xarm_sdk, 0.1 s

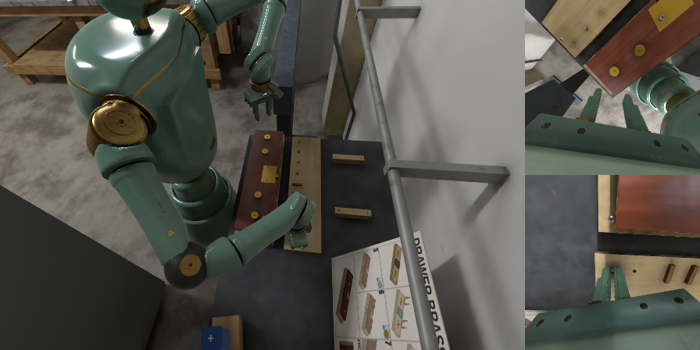R 466 -270 27, 0 0 -100, -29 96 0, 8. L 316 138 182, 0 0 -100, -79 -61 0, 38. Base. Camera 451 -567 811, -13 56 -82, 99 14 -6
right.set_servo_cartesian([465.8, -270.3, 27.3, 179.9, 0.0, -163.2])
right.set_gripper_position(60)
left.set_servo_cartesian([315.8, 138.1, 182.4, -179.9, 0.1, -52.5])
left.set_gripper_position(297)
base.move(0.0, 0.0, 0.0)

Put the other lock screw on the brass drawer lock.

right.set_servo_cartesian([466.0, -270.3, 30.6, 179.9, 0.1, -163.2])
right.set_gripper_position(0)
left.set_servo_cartesian([315.9, 138.2, 182.4, -179.9, 0.1, -52.5])
